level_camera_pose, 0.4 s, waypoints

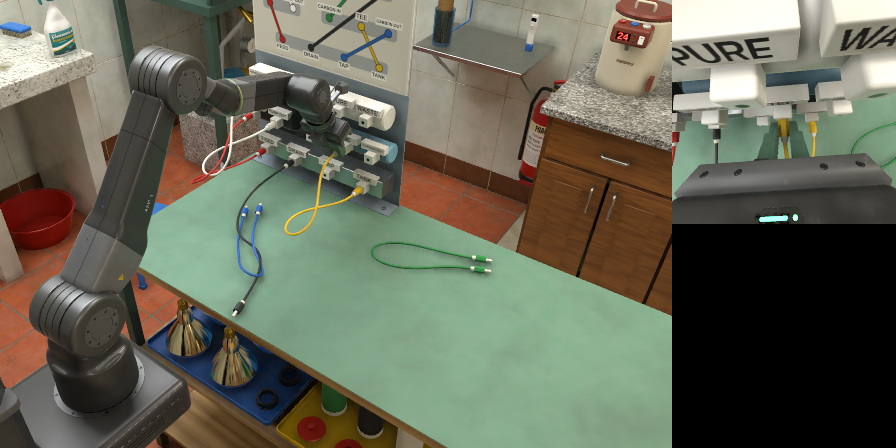R 17 801 1361, 29 87 41, 82 0 -58, 15. Base. Camera 979, 1 60 80, 100 -2 0
R504700590529587541582500442015 B500500500

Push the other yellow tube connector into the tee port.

R504700590529587541582500442032
